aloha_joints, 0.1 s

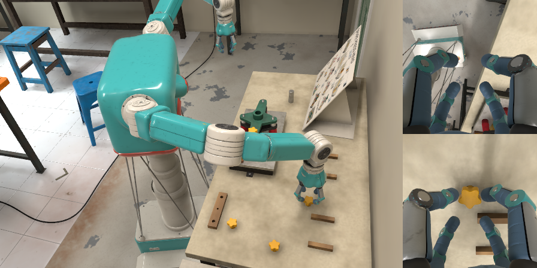R joints 92 65 -108 77 -70 65 -93, 534 -401 51, -1 -1 -100, 44 -90 0, 41, tips 0 -27 123, 27 0 123, 0 27 123, -28 0 123. L joints 103 93 -87 130 -69 85 96, 337 323 212, -1 0 -100, 77 63 -1, 41, tips 0 27 123, 27 0 123, 0 -27 123, -27 0 124. Torso joints 395. Base. Camera 290 -1119 983, -7 75 -66, 99 -2 -13
[1.801, 1.617, -1.510, 2.270, -1.200, 1.477, 1.671, 0.32, 0.000, 0.027, 0.123, 0.027, 0.000, 0.123, 0.000, -0.027, 0.123, -0.027, 0.000, 0.124, 1.598, 1.130, -1.886, 1.344, -1.214, 1.131, -1.616, 0.32, 0.000, -0.027, 0.123, 0.027, 0.000, 0.123, 0.000, 0.027, 0.123, -0.028, 0.000, 0.123, 0.395, 0.000, 0.000, 0.000]

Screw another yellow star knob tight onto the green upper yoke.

[1.800, 1.618, -1.510, 2.270, -1.200, 1.477, 1.670, 0.33, 0.000, 0.027, 0.124, 0.028, 0.000, 0.123, 0.000, -0.027, 0.123, -0.027, 0.000, 0.123, 1.567, 1.111, -1.886, 1.331, -1.224, 1.103, -1.613, 0.25, 0.000, -0.022, 0.123, 0.022, 0.000, 0.123, 0.000, 0.022, 0.123, -0.024, 0.000, 0.123, 0.395, 0.000, 0.000, 0.000]
